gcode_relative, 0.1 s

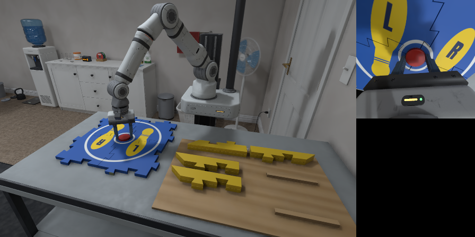R 526 -296 27, 0 -1 -100, 49 -87 1, 53. Base. Camera 1198 147 502, -86 -24 -45, -27 96 0

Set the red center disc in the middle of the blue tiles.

G91 G1 X0.0 Y0.0 Z0.0 A0.0 B0.0 C0.0 S43.2
